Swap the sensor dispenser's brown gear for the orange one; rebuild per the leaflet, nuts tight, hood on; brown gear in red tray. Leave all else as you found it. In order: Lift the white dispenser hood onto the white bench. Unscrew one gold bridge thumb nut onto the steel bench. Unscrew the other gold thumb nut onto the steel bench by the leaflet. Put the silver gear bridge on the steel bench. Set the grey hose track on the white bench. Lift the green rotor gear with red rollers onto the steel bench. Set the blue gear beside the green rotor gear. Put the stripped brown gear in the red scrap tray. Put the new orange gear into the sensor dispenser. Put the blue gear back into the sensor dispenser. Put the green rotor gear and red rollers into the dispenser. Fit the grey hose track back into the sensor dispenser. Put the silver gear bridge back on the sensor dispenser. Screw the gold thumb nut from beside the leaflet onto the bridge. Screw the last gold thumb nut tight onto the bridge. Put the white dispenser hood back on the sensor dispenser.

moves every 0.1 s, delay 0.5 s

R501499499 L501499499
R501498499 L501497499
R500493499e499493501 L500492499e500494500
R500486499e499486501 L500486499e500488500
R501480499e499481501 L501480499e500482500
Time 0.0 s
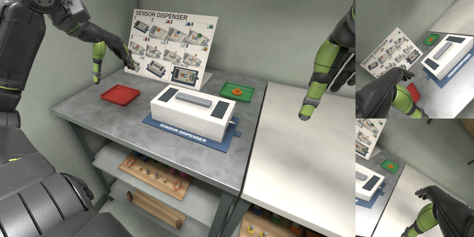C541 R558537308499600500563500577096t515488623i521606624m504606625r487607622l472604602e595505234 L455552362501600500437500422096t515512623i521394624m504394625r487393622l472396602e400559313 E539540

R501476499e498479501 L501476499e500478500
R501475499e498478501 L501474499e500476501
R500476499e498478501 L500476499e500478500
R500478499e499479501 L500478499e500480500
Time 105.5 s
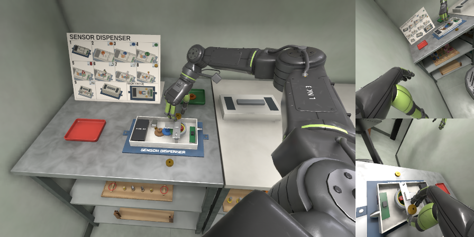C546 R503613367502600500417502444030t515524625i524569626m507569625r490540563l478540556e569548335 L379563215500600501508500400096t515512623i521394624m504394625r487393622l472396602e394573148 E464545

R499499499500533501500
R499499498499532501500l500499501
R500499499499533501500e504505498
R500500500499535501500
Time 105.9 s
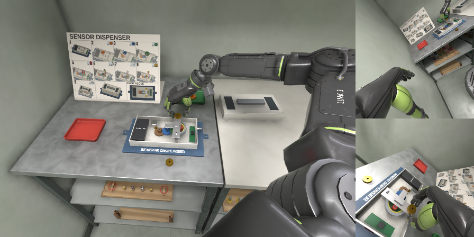C546 R503613367502600500400502509030t515524625i524569626m507569625r490540566l478540558e584545328 L379563215500600501508501400096t515512623i521394624m504394625r487393622l472396602e394573148 E464545

R500500500500536500500
R499499500500540500500
R499499500500544500500
R500500500499548500500
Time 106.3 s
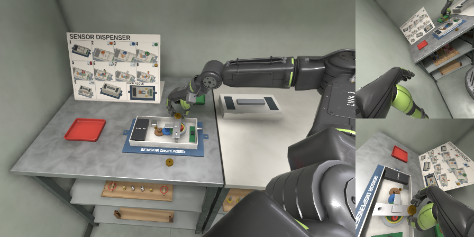C546 R502613366501600500413501550030t515524625i524569626m507569625r490540566l479540559e589545325 L379563215500600501508501400096t515512623i521394624m504394625r487393622l472396602e394573148 E464545

R500501501499551500500e456494522
R499501501499553500500t502500500
R497500500499553500500t506500500
R496501499499554500500t510500501e449501515
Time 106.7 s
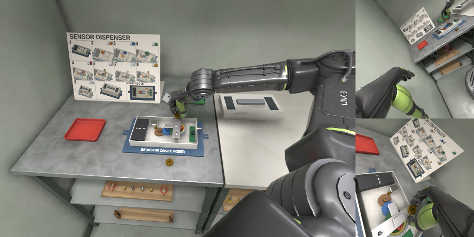C546 R502613366500600499461500592030t515524625i524569626m507569625r490540566l478539560e586546327 L379563215500600501508501400096t515512623i521394624m504394625r487393622l472396602e394573148 E464545

R495500500499554500500t516498502e453501511
R493500501499554500500t521495503e456504508
R497502500498554499500t510497501e459496505
R500500500499545499500t499499500e469484501
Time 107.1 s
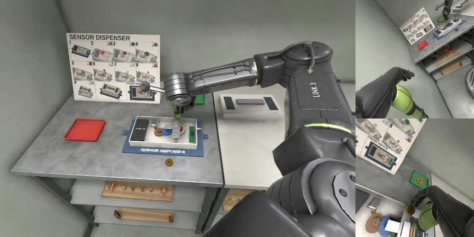C546 R503613367499600500535500594028t505526623i524569626m507569625r490540566l478539560e570545335 L379563215500600501508501400096t515512623i521394624m504394625r487393622l472396602e394573148 E464545

R502498500500533500500t495500500e477486500
R502498499500520500500e488491499
hold
hold
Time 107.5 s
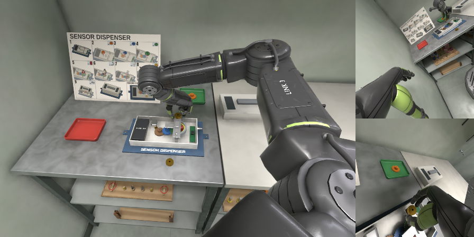C546 R502613366499600500592501540029t520524625i524569626m507569625r490540566l478539560e552546340 L379563215500600501508501400096t515512623i521394624m504394625r487393622l472396602e395573148 E464545

R501500500500500500500
hold
R501499500t499504500i500497500m500498501
Rt499506500i500494500m500496501
